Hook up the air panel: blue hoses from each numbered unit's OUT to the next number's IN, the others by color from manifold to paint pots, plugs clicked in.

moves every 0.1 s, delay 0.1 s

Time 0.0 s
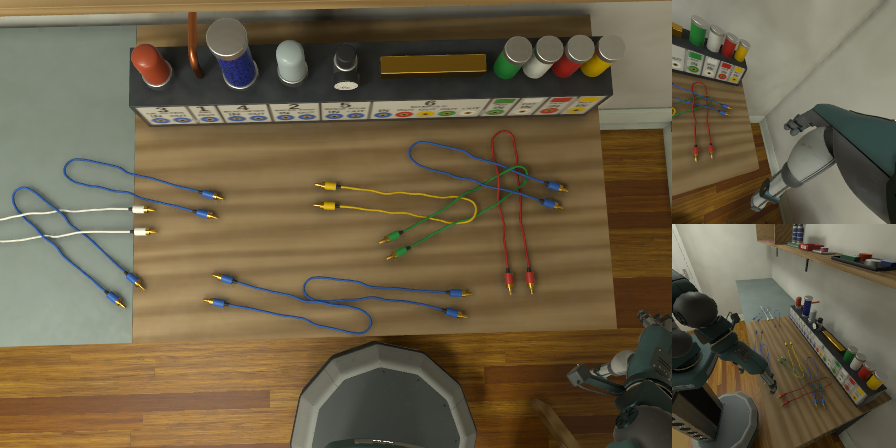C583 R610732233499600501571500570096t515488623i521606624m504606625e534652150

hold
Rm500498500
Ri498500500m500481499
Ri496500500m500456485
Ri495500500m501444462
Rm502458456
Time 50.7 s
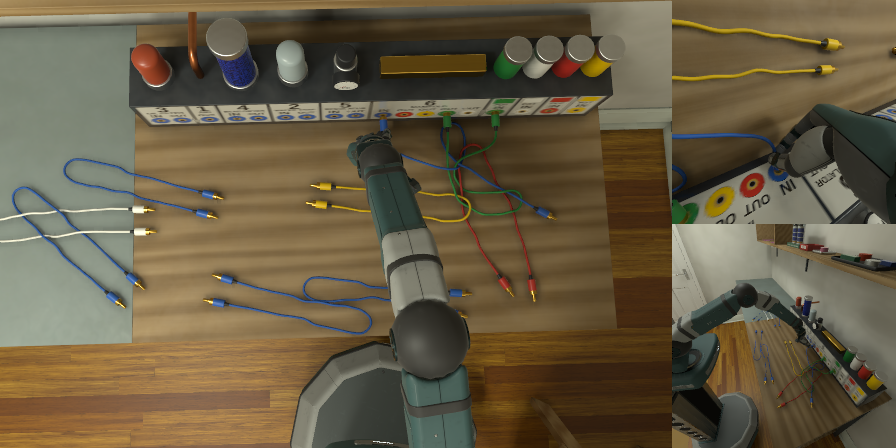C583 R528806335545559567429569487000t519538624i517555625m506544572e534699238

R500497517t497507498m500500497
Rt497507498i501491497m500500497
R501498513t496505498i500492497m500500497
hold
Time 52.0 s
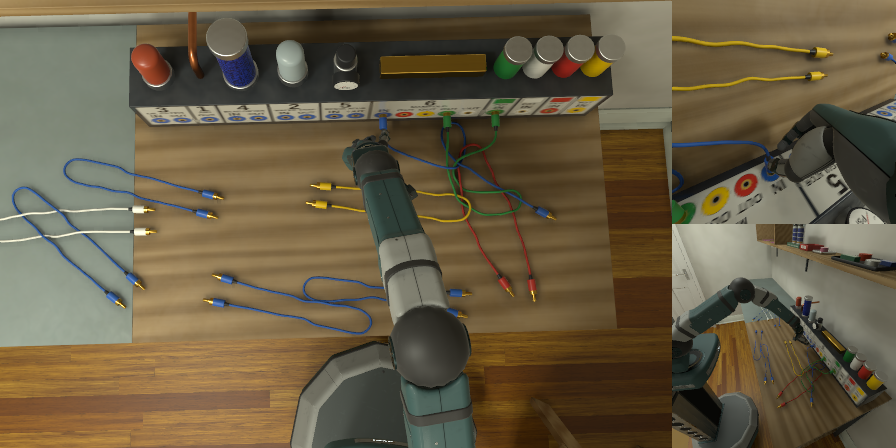C583 R525800329546560566425566492011t515528624i516565625m506542573e533690233

R540481481501531514500
R547486483502533515500
R549488485502534515500
R550489485502534515500
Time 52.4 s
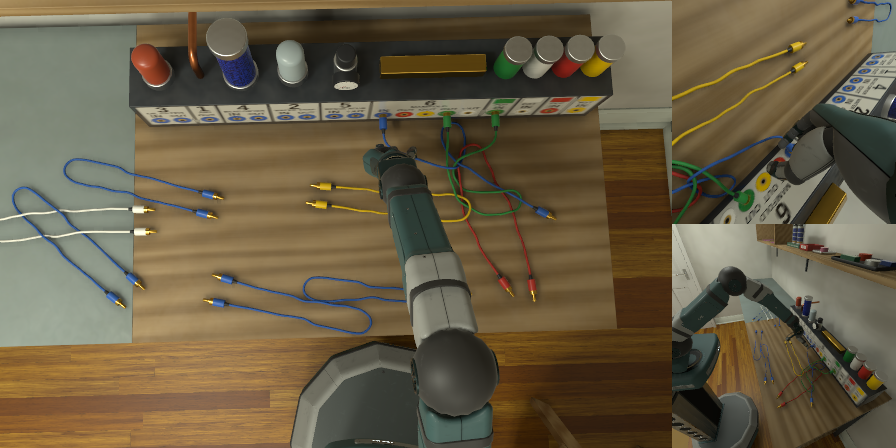C583 R542793321557569544418549529013t515526624i515567625m506543574e542680227

R551491485502533515500
R551494485503533515500
R551497485504533515500
R552500485504533515500
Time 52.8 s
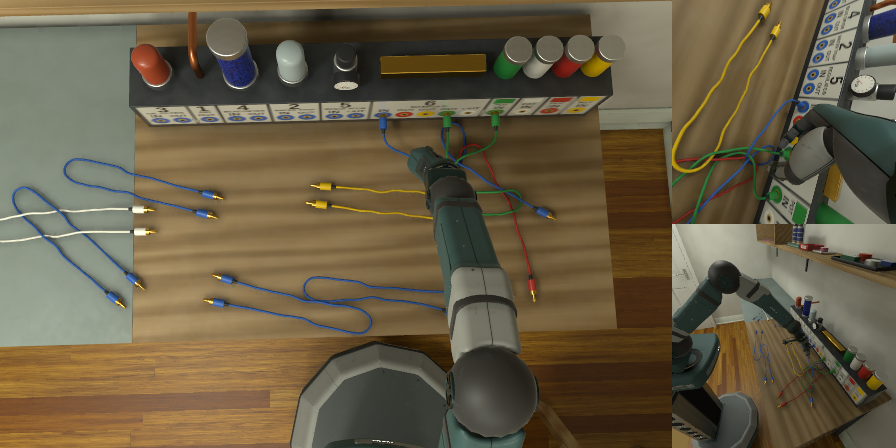C583 R562790314556581519432530567013t515526624i515567625m506543574e551676223

R552502485505533515500
R552505484505533515500
R553508483506533515500
R553511483507533514500
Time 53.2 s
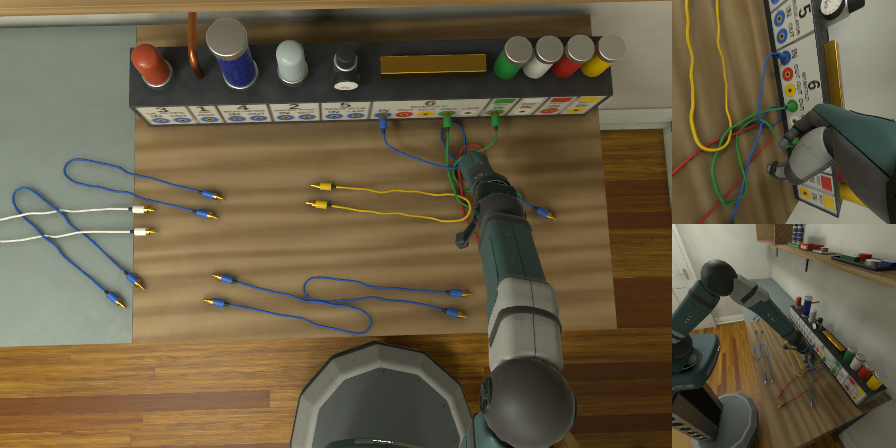C583 R582792307541591502467513594013t515526624i515567625m506543574e560675220

R553512483508533514500
R552513482508532514500
R550517482508531513500
R544521484508528512500
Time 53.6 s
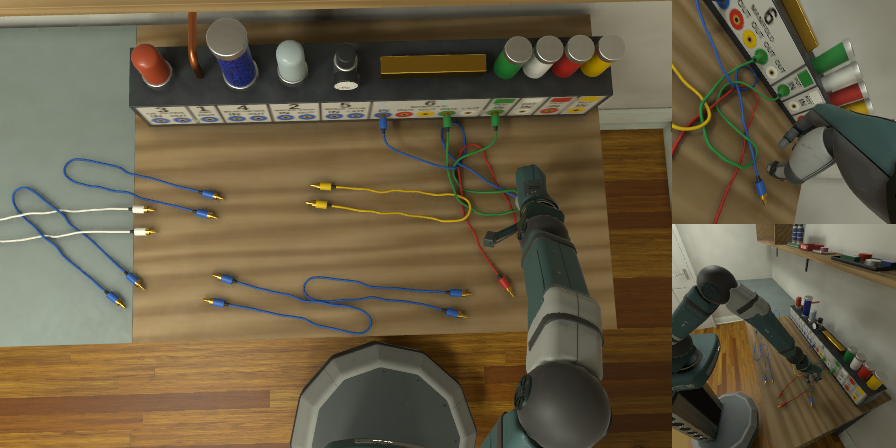C583 R602798299521598497512500599013t515526624i515567625m506543574e571678220

R529523490506519508500
R514523495504510504500
R505515498
R502506499500501500500
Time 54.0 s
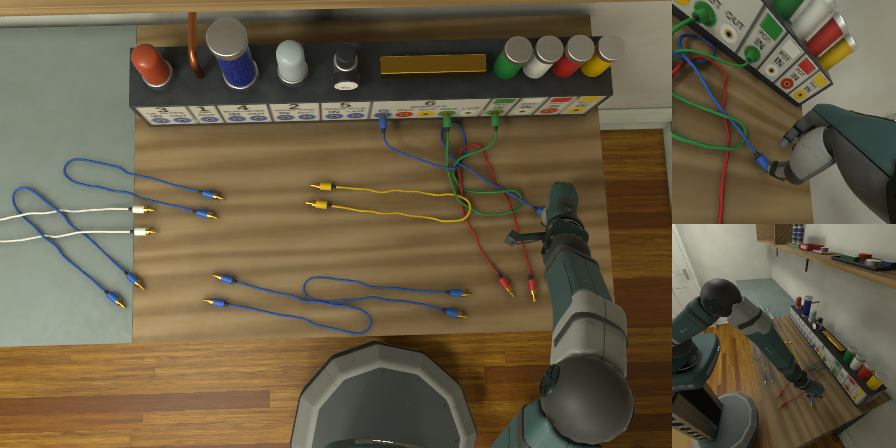C583 R612807296510600501536495593013t515526624i515567625m506543574e577684222

R501500499500500500500
hold
R500501500
R499508500
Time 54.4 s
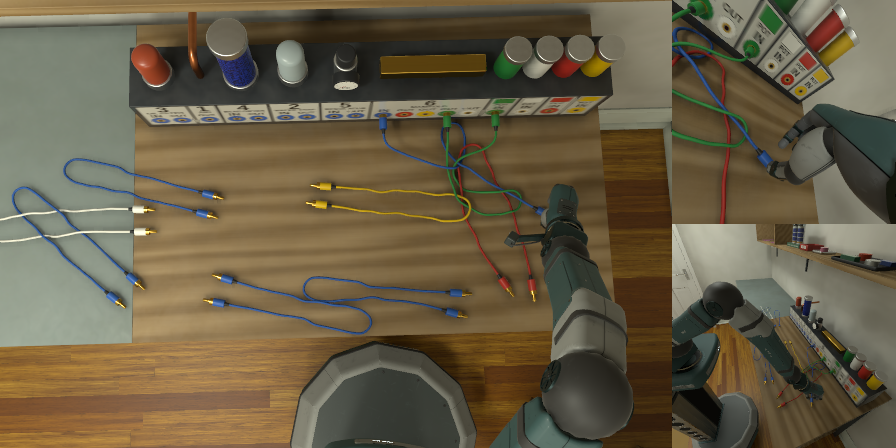C583 R612808296510600501536495593013t515526624i515567625m506543574e577684222

R499515500
R500518500
R500517500t500504500i500496500
R500510499i500496499
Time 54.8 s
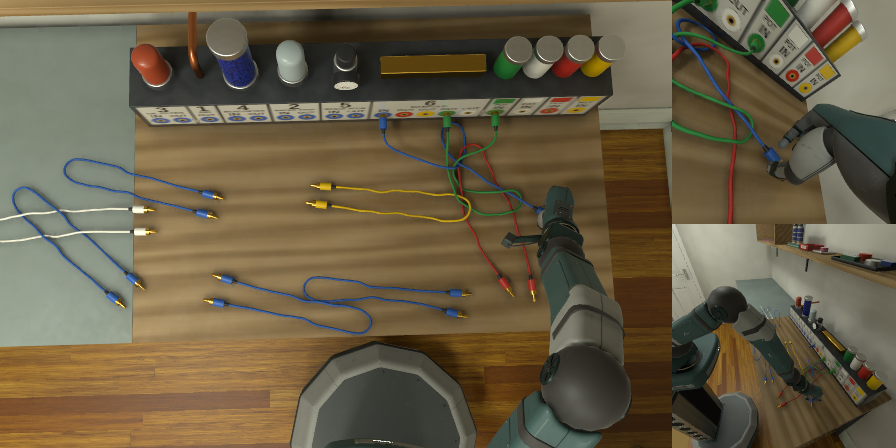C583 R612813296510600501536495593013t515526624i515567625m506543574e578689225

Ri500497500
Rt501505499i501496499
Rt501512497i501490497m500500497
Rt502518495i502484495
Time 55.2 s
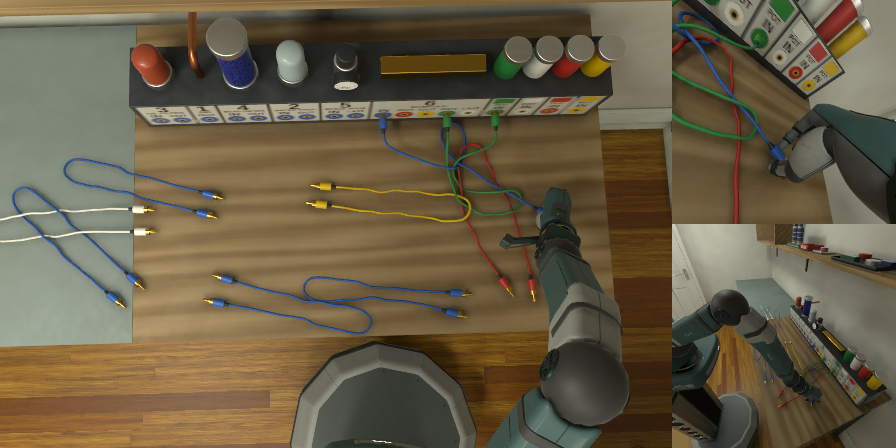C583 R612815296510600501536495593007t515530624i516562625m506543574e578689225

Rm500500497
Rm500500497
R500501501500499499500m500500497
R499501501498493495500t501510497i501491497m500500497
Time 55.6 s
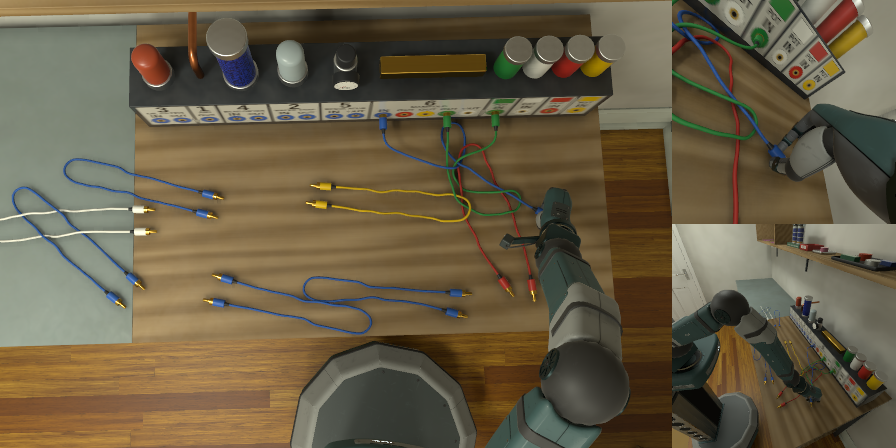C583 R612815296510600501536495593003t515533623i516559624m507543570e578689225

R498502501497486489500t501507498i501495498m500500497
R497502500497481484500t500504499i500497499m500500497
R497502499497478481500t500502500i500498500m500500497
R497503499499477478500t499500500i500498500m500501498
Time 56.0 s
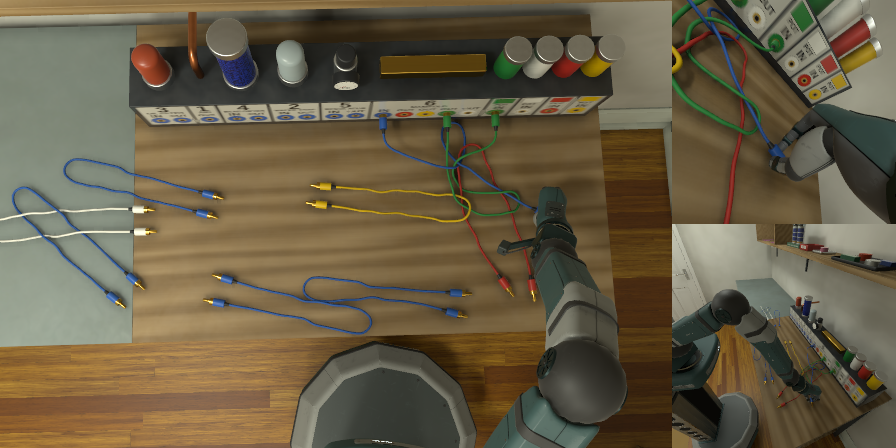C583 R612815296526597501515494599003t516534623i516561624m507544566e577689226

R496504498500477477500m500501500
R495504497502479475500t499499500i500498499m500500502
R496504497504481475500t499498501i500499500m500500503
R497504497505484477500m500500503
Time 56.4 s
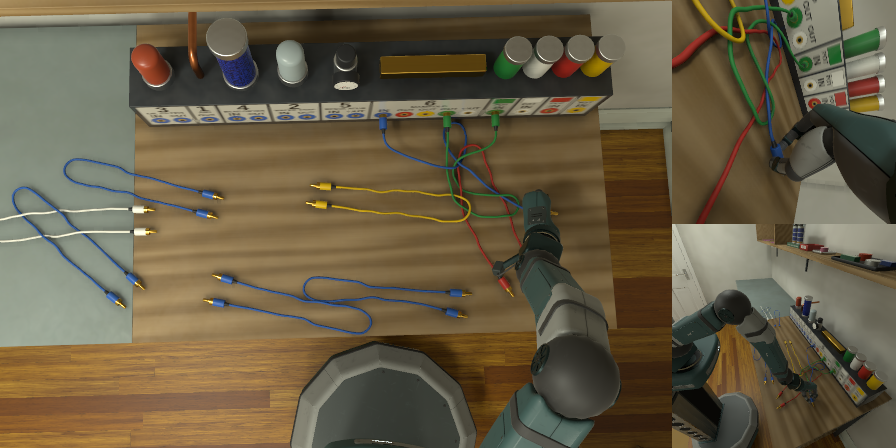C583 R611815296554583515483494598005t515533623i515562625m507544566e576691228

R497504498504488480500t501500500i501497499m500500503
R498503499503493488500t501507498i501491497
Rt502513496i502486495m500500499
Rt502516495i502484494m500500497
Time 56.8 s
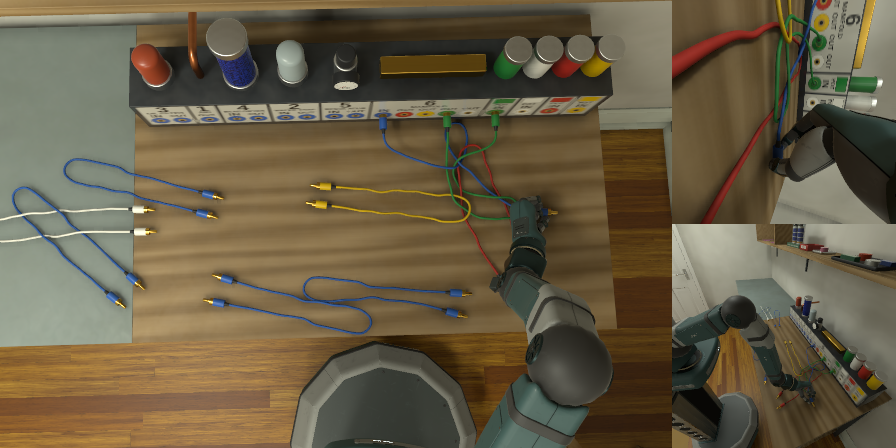C583 R611815295569567527467495594005t514532624i516561625m507544569e576695230

R500500500t502514496i502487496
Rm500500497
Rm500500497
Rt502514495i502487495
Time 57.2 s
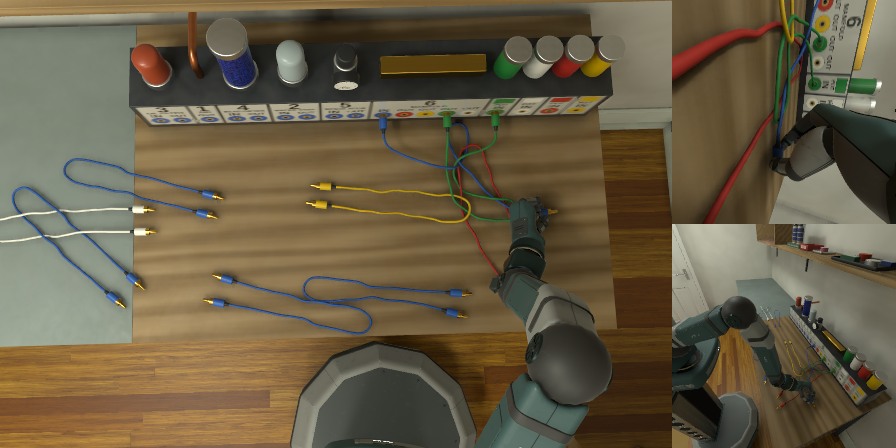C583 R611815295569567528467495594003t514533624i516560625m507544565e576695230

Rt503516495i503485495m500501498
R500498500t503518494i503483494
R499488500499499499500t503519494i503481493
R495477501497497498500t503520493i503480492
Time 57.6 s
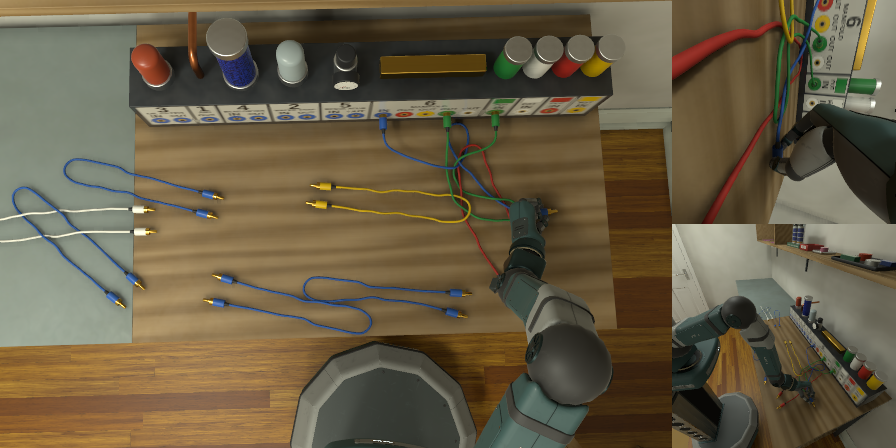C583 R611815295569567527467495594003t514533624i516559625m507545563e576693229

R480468505494492495500t503521493
R465466510491486493500t503521492
R452470513489482492500
R446475514489480491500
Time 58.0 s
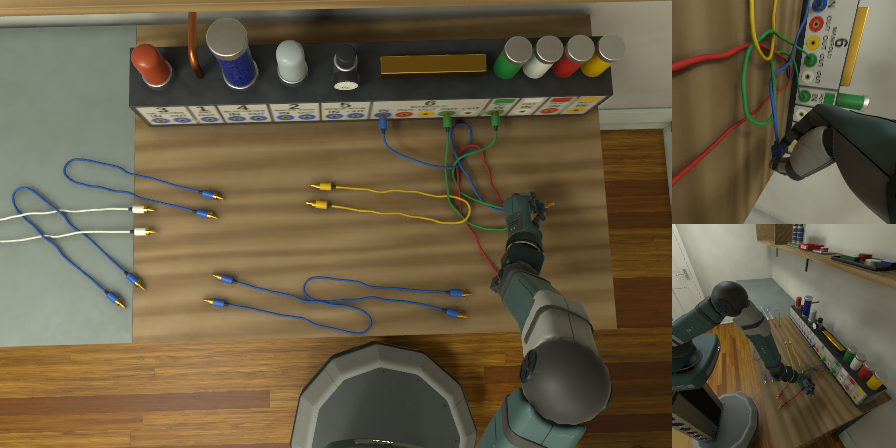C583 R601802298570565531454507589003t513533624i517558625m507545563e566681224

R443479515490479491500
R441481516490478490500
R440485516490478490500
R439488515490477490500t506521492
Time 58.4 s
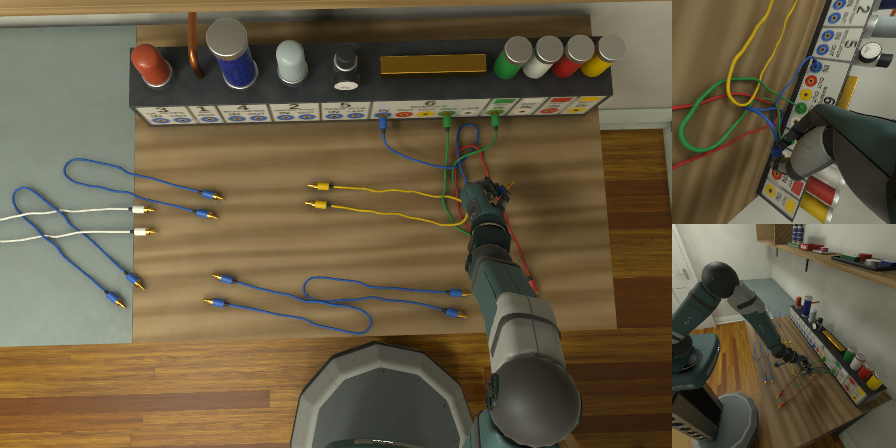C583 R578793305567560543432527568003t513534624i517559625m507545563e554674221

R438493516491477490500
R438497516492477490500
R439503516492477490500
R439507515493477490500
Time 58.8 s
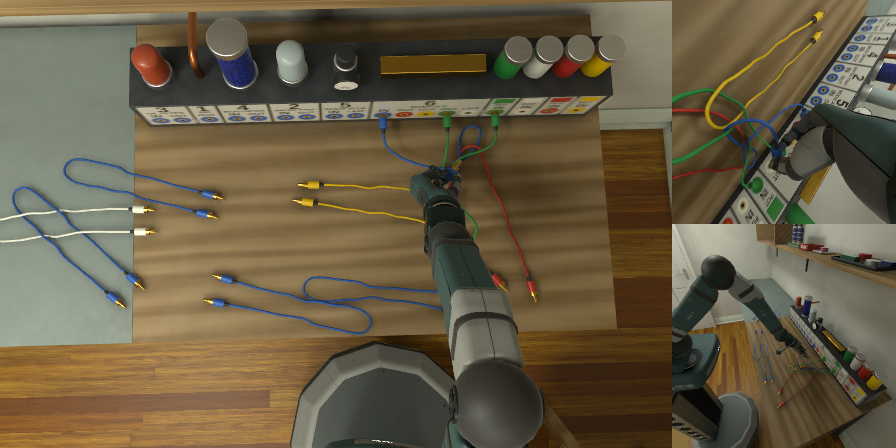C583 R553791312560557557420546539003t514534624i517559625m507545563e544675222

R439510515493477490500
R439513515494477490500
R442515517494479491500
R447516518495481491500
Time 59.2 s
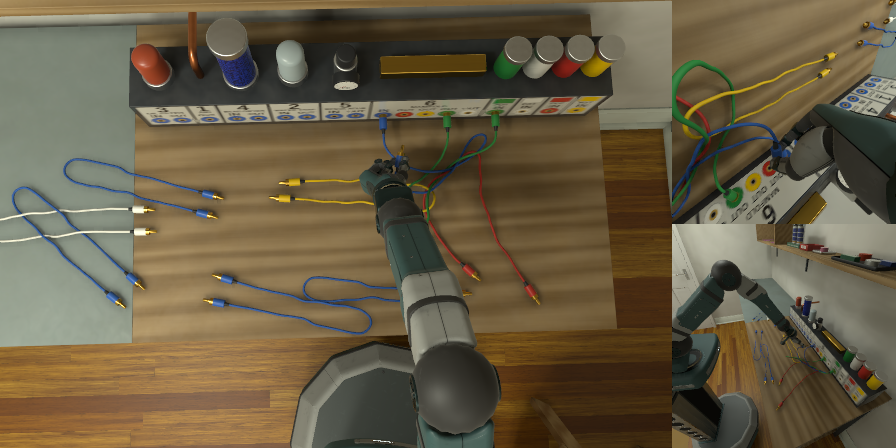C583 R528796319547555569420560507003t514534624i517559625m507545563e533682227

R462518522497486494500
R477520524498492496500
R489519523
R495516519500499499500
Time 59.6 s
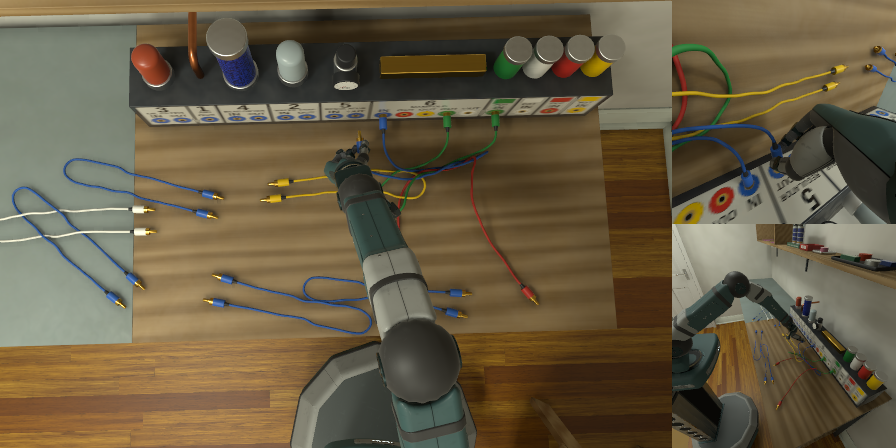C583 R515803328540555574426567490003t514534624i517558625m507545563e528694234

R498509510
R499502503500500500500t507521492
R500499500
hold
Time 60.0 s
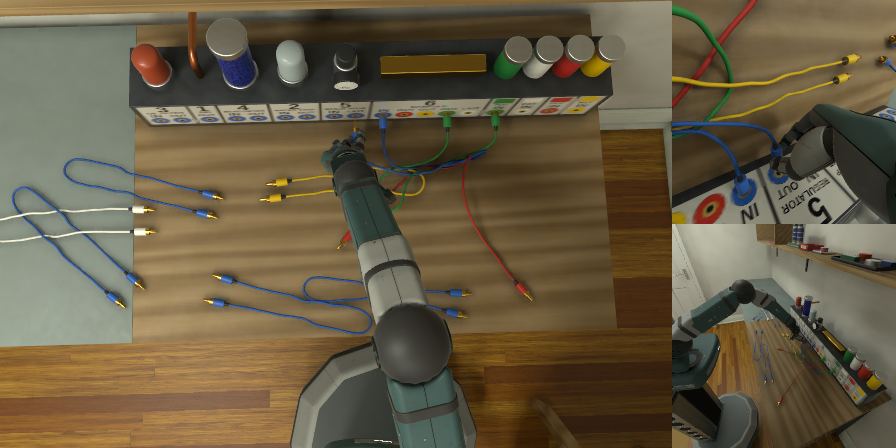C583 R514806332540555574426567490003t514534624i517558625m507545563e528697236

hold
hold
R500502504
R501503509
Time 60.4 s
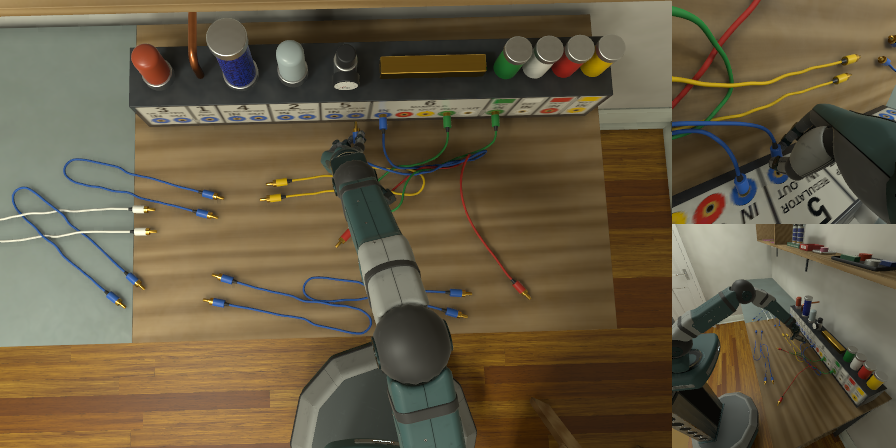C583 R514806332540555574426567490003t515533624i517558625m507545563e528698236

R501503510499500500500
R500499509497501500500
R499498506496502500500
R499497505495502500500
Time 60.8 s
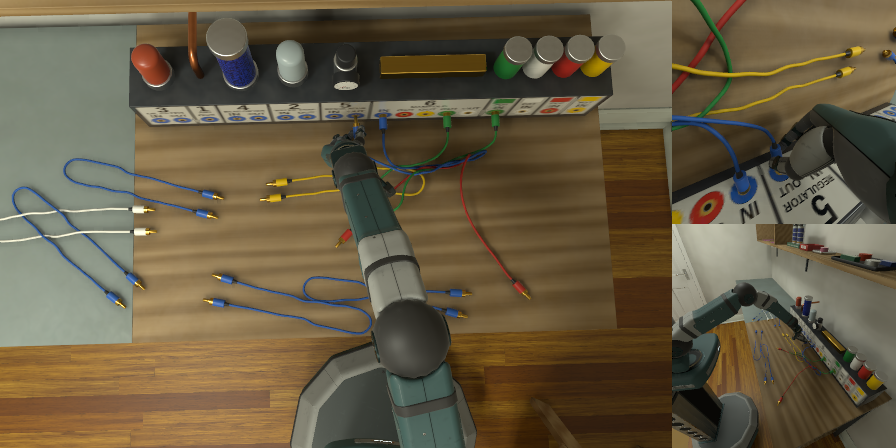C583 R514807336540556572427567489003t515533624i517558625m507545563e528701238

R499497504493503500500
R499497503492504500500
R499497504
R500498505498501500500
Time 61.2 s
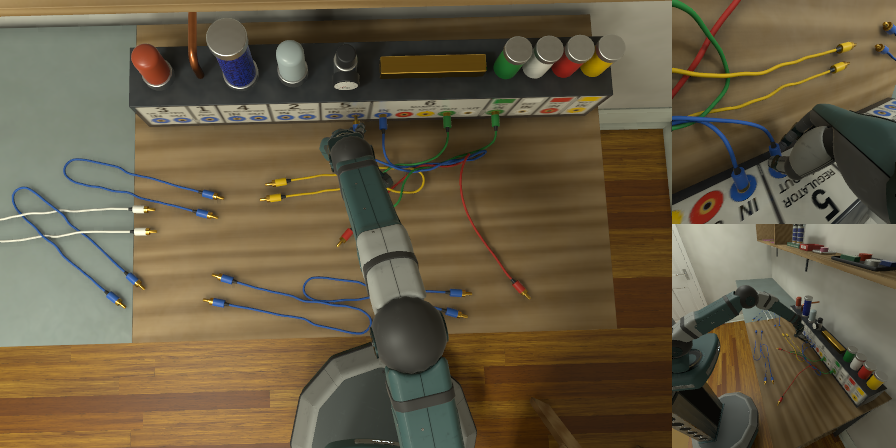C583 R514806337543563564426566485003t517534624i517558625m507545563e527704239

R501499506
R501500506
R501499506t500520493
R501499507
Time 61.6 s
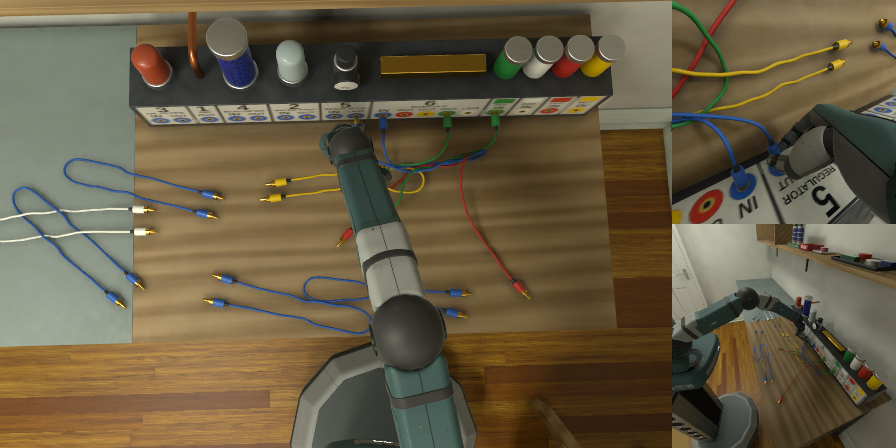C583 R514806338544564563426566485002t520535624i517558625m507545563e527705239

hold
hold
Rt497519493
hold
hold
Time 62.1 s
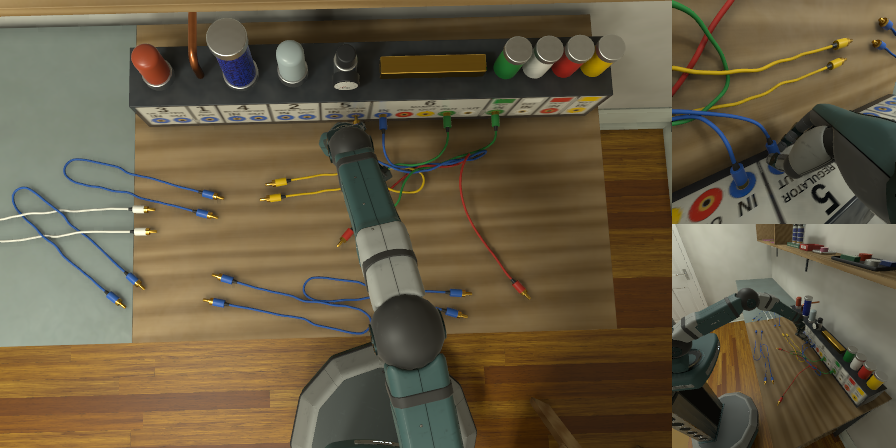C583 R514806338544564563426566485001t520535624i517558625m507545563e527706240

R499498504
R498497503t496518493
R498497505
R498497507
hold
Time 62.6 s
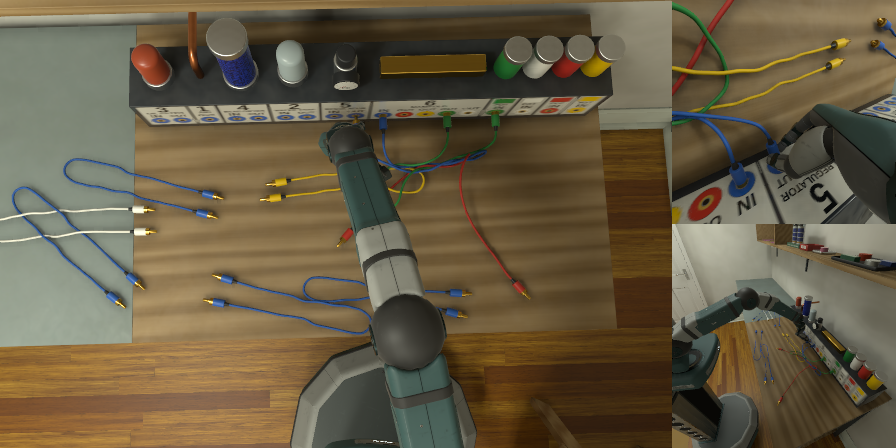C583 R514806339544564563426566485001t520535624i517558625m507545563e527706240

R499499505t496516494
Rt501514495
Rt498497502i498505503m499499512
Rt499498502
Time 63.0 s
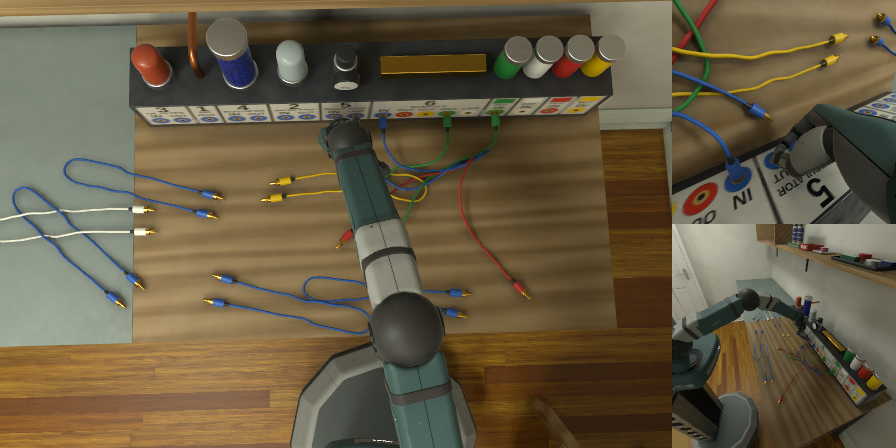C583 R513805340544564564426566485000t517542622i517552622m507545563e527706240

Rt498499502i499502502
Rt499502501i500498501m500500503
Rt500503500i501496500
Ri500496500
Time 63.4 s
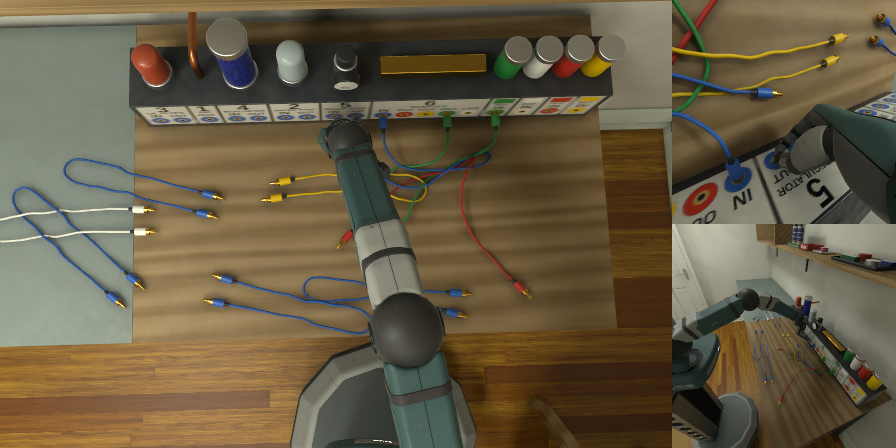C583 R513805340543564564426566485000t515541624i516555626m506544575e527706240

Rt501508497i501492497m500500499
R500499491500502501500t501504498i501496498
R501498480500504503500t500501499i500499499
R500497475500513507500t500487501i499512500
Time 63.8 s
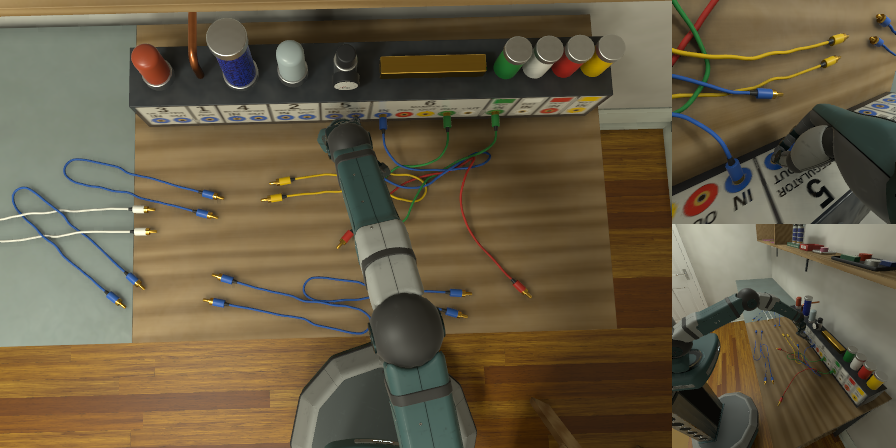C583 R513805338544564563425565487000t515542624i517553625m506544574e527702238

R500499476500523512500t500485501i499514500m500500501
R499501481500530516500t500486500i499514500
R500502486500532517500t500494500i499507500
R500501488499532518500t500492500i499508500
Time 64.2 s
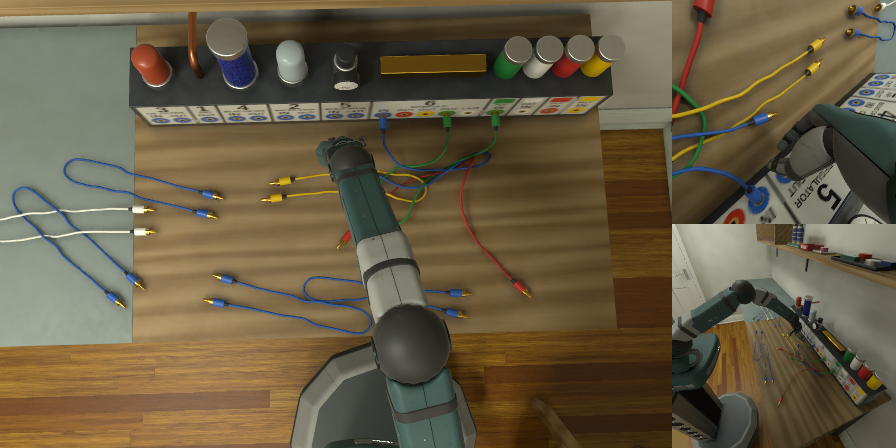C583 R513805328550572547415550514012t515528624i516567625m506544575e528696235

R501501489499532518500t500498500i500501500
R501502489500532519500t500494500i500505500
R501502488500531519500t500498500i500501500
R502502488500531519500t500496500i500504500
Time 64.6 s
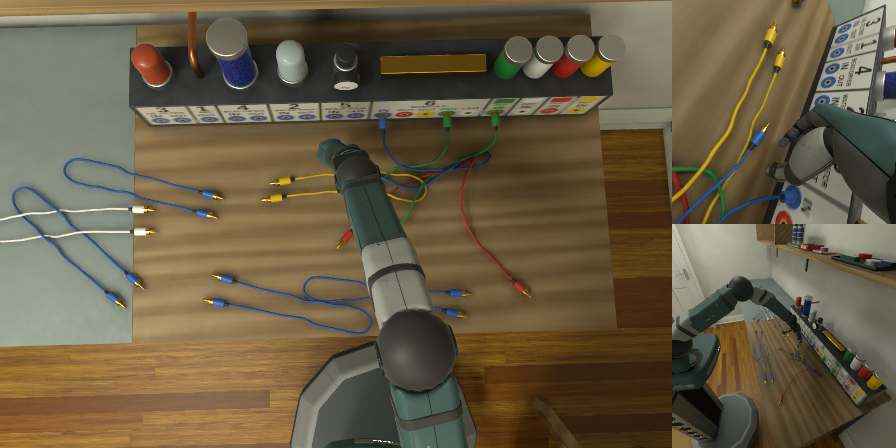C583 R514806323546586524420528553020t515523624i515571625m506544575e529692233

R502501488499531519500t500499500i500501500
R502492490499527517500
R502478492500520513500t500501500i500499500
R501472495500512508500t500504500i500497500m500500499
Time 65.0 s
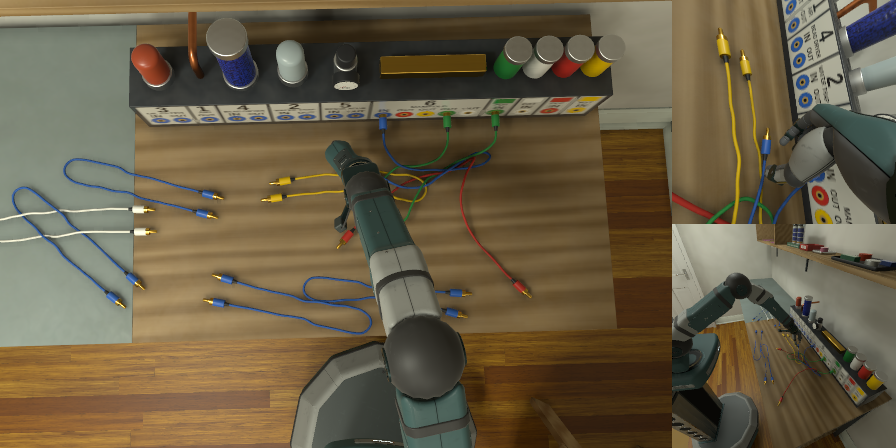C583 R514805318529595508443511581022t515521624i515573625m506544575e531687230

R501472498t500501500i500499500
R500481500500501501500
hold
hold
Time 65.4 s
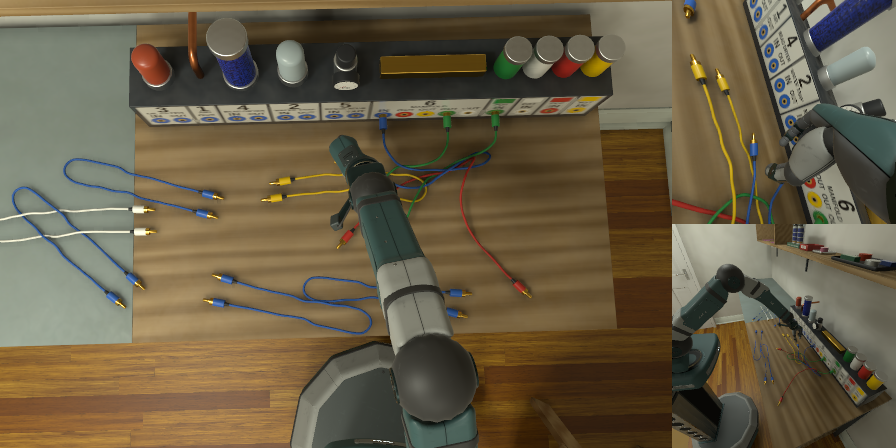C583 R514795317524597506448507585020t515522624i515572625m506544574e532682227

R501500500
hold
hold
R500499502500506504500t500502500i500498500
R500499503501513509500t500506499i500494499
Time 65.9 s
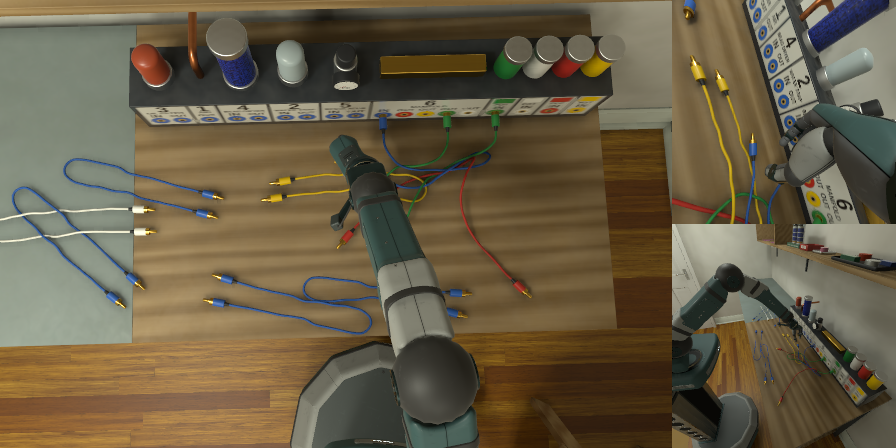C583 R514795317523597506451507587020t515522624i515572625m506544574e532682227

R501501504502521515500t500504500i500496500
R502504503502526520500t500506499i500494499
R502506503502529523500t501513497i501488497m500500497
R502506503502529524500t500502500i500497500m500500501
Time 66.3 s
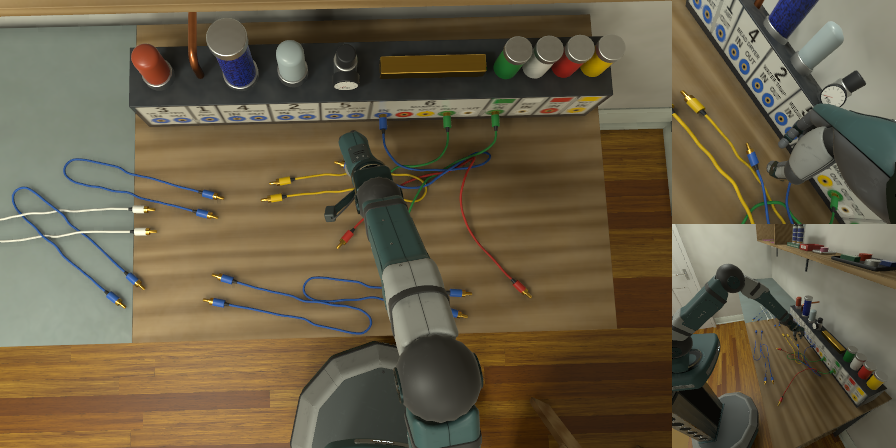C583 R513796318498600504483495599008t515530623i516564624m506544573e534682227

R502506503503528524500t501507498i501493498m500500499
R503508502503527525500t499493502i499507502m500500502
R503512502503527525500
R502516501502524524500
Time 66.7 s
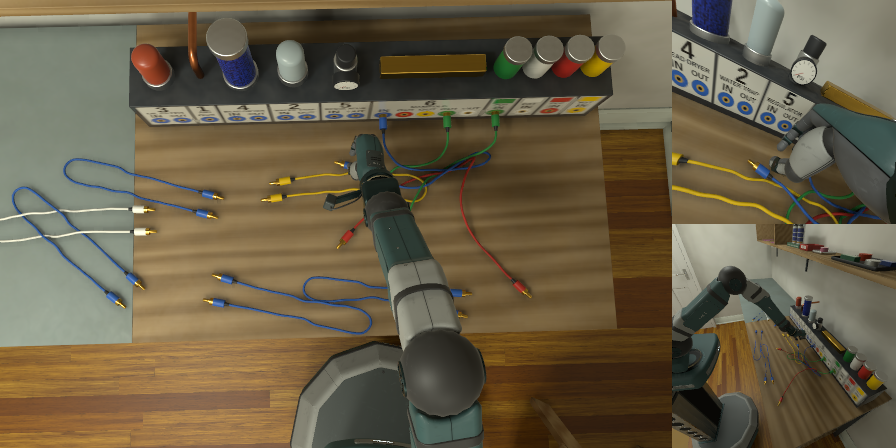C583 R513800320467593515525493597009t515530624i516565625m506543574e535685229

R501521501501517517500
R501523500501508509500
R501516500501503503500
hold
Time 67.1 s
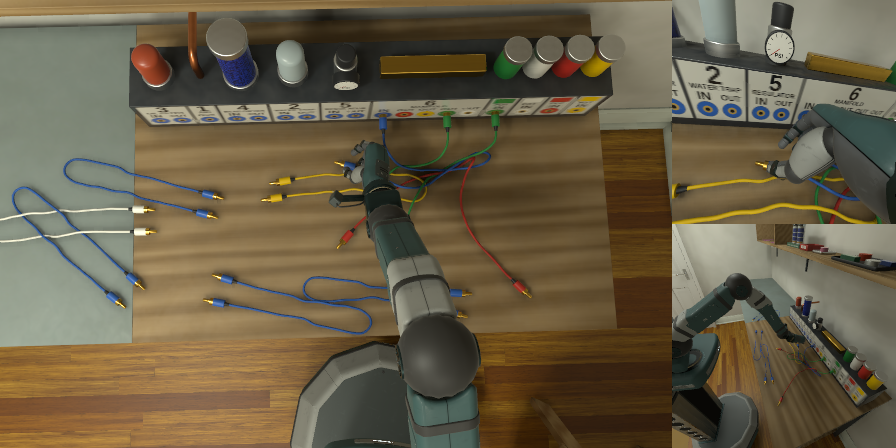C583 R513807320455586523541497591013t515527624i515567625m506543574e535690233

hold
hold
hold
R500508499500502502500
R500516498501503503500
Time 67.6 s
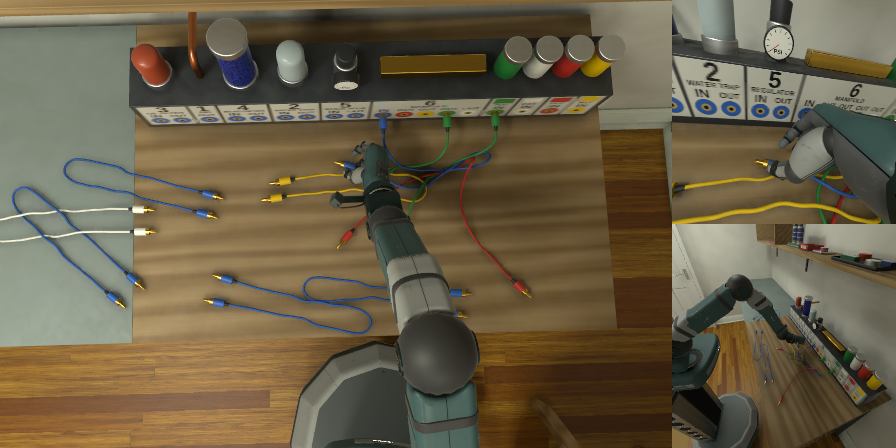C583 R513808320455586523541497591013t515527624i515567625m506543574e534691234

R500520499
R500517500501501501500t501501500i500499500
R500510500t501506499i501495499m500500499
Rt500503500i500497500m499500500
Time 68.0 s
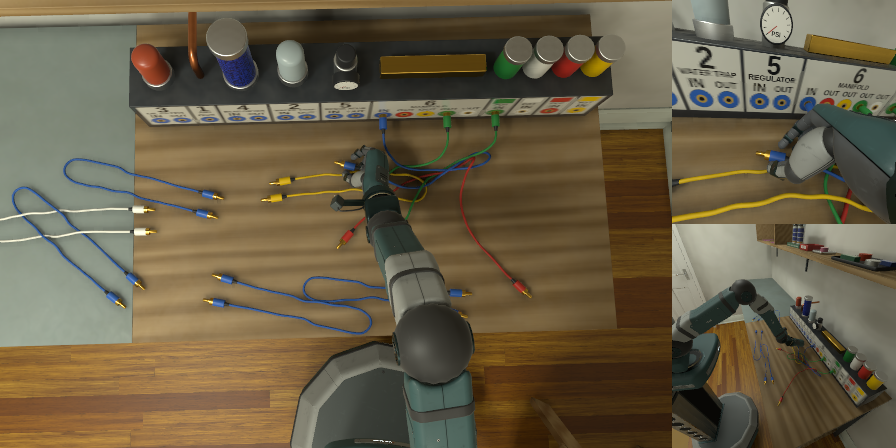C583 R513815320453585525544498590013t515527624i515566625m506543574e534696236

Rt500507499i500494499m500500499
Rt500513497i501489497m500500497
Rt499503499i500497499m500500501
R502502501500501501500t499499500i500503501
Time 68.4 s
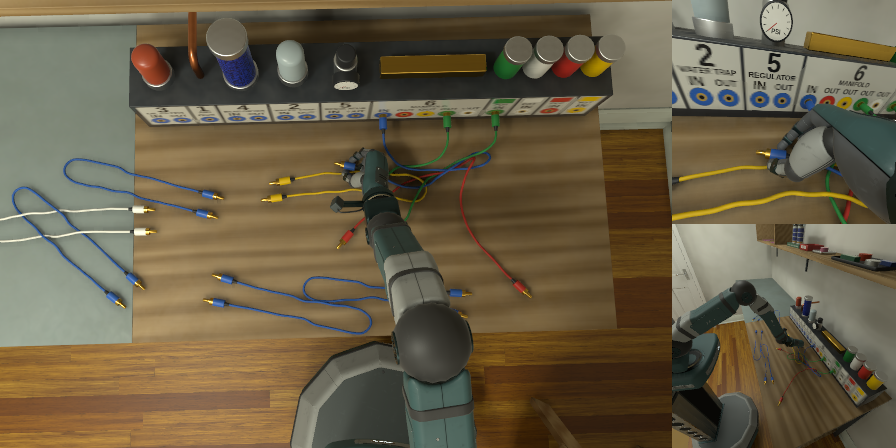C583 R512815320453584525544498590004t516532624i516560624m506543572e534696237

R502503500503505506500i499504502m500500502
R503503498506510512500i499503501
R502504497509512516500
R502504498510511516500t499503501i501493500
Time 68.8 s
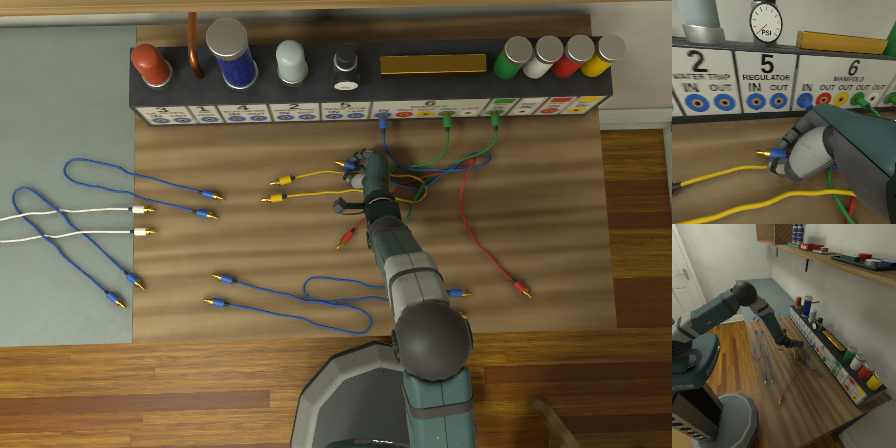C583 R513815319446577534552499585007t516531624i515564626m506543574e534699238

R501503499506507511500i501494500
Rt500504500i501493499
R500502500t500505499i501492498
Rt500512496i502485495m500500497
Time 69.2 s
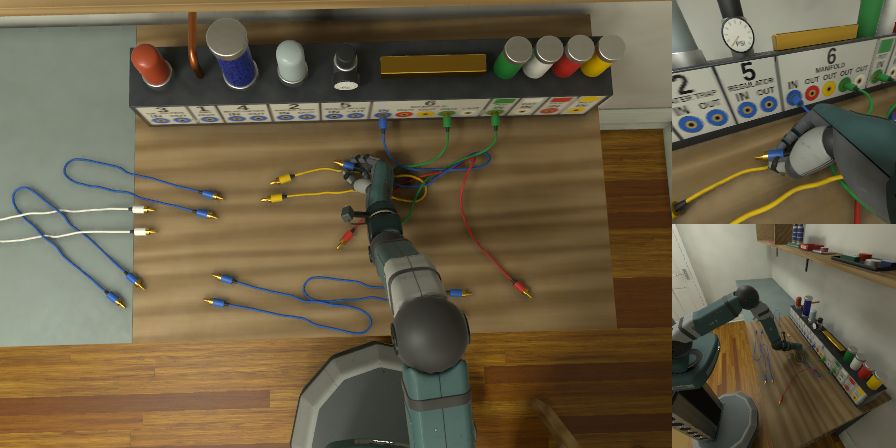C583 R513815319440567544559500581005t516532625i516561626m506543574e534701239

Rt501519494i503480493
Rt501520493i503479492m500500497
Rm500500497
Ri504480492m500500497
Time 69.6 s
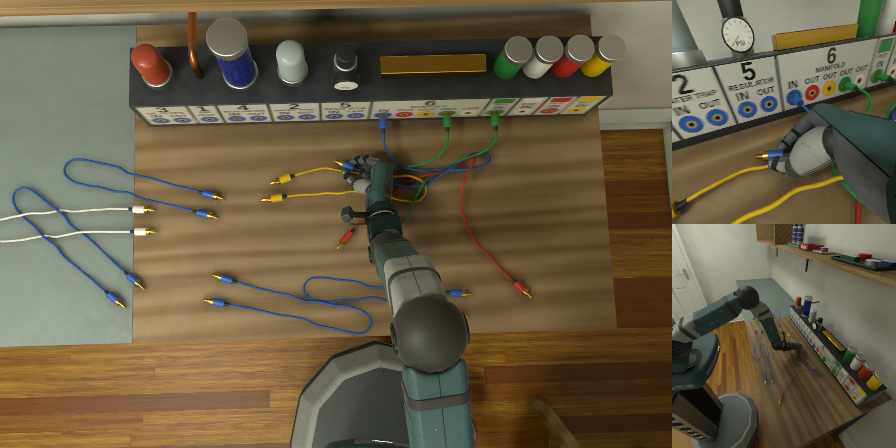C583 R513815319440567544559500581003t516533625i516559626m506544571e534701239

Rm500500497
Rm500500497
hold
Rm500500497
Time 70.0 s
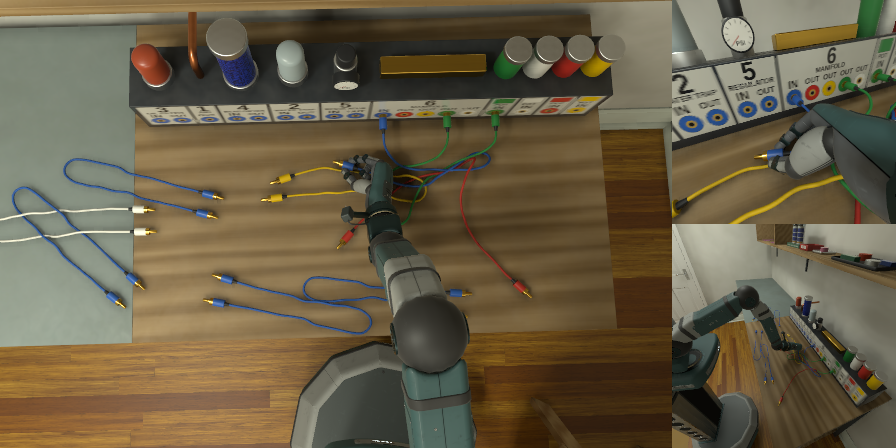C583 R513815319440567544559500581003t516533624i519559626m506544567e534701239

R500498501500500500500t501521492i500478490m500500497
R499486501499501503500t502523492i501477490m500500497
R493474500496503507500m500501498
R474470498491506515500t503510497i495493497
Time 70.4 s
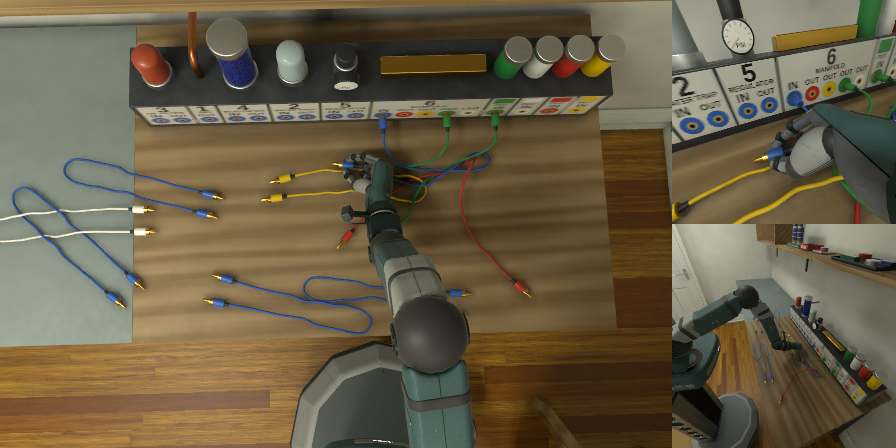C583 R512812320439566544560502580000t513542622i520548622m506544564e534697237

R455474497487509523500t506509497i501492497m500501499
R449481497485511525500t505499502i499504503m500499511
R468490498490508516500i499503502
R488497499t504500502i499501502
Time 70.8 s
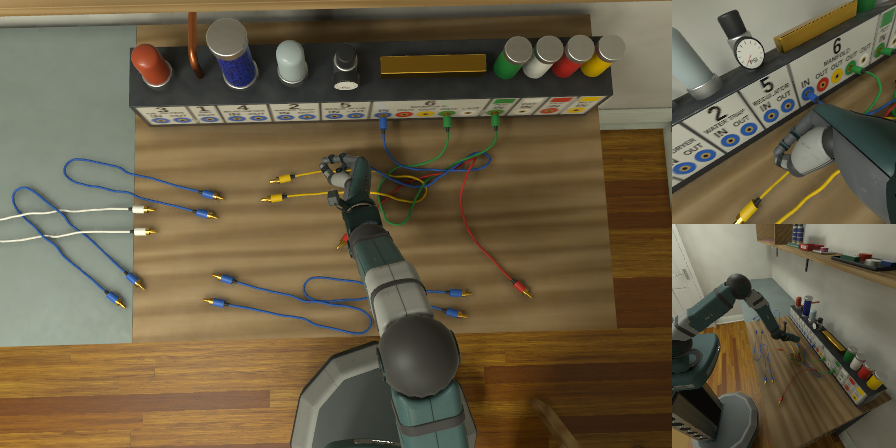C583 R495802318427553542564534568000t511541623i517551625m507543568e527690231

Rt503503501
Rt502507498i501492498m500500499
R500499496500499499500t502508497i501492497
R501498487500497497500t502500498i500500498m500500499
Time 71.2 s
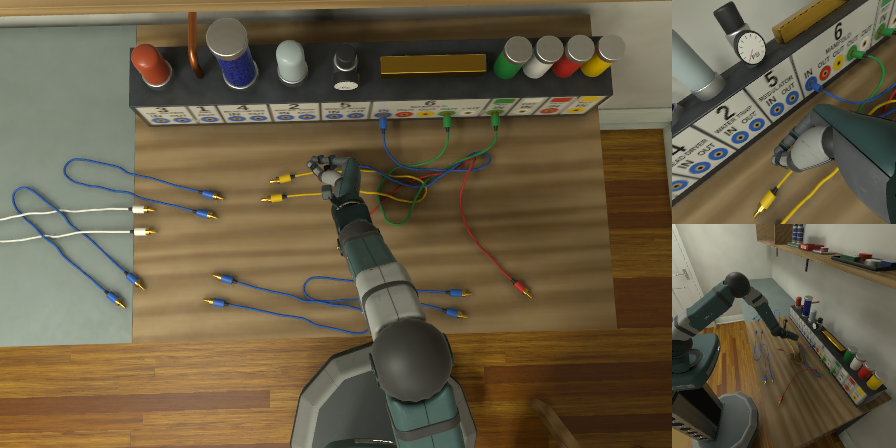C583 R494802318426552543564536567000t514541624i517551626m506543573e527690231

R501498481500493493500t501495500i499506500m500500501
R500500484499487485500t501481500i498521500
R498503491499481478500t501490501i499511501
R498505498499477475500t500486500i499515500
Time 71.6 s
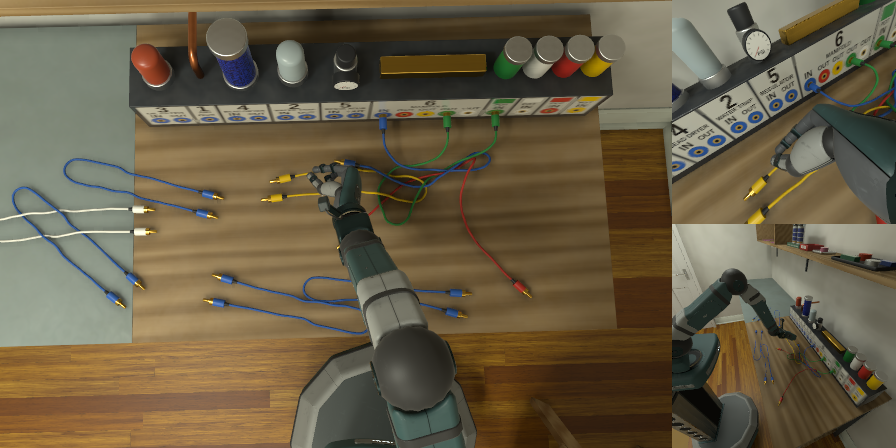C583 R494802312430564533560527575007t515531624i515562625m506543574e527686229

R497505501498476475500t501495500i500505500
R497505502498475476500t501493500i500507500
R497505502498474476500t500495500i500504500
R497506502498474477500
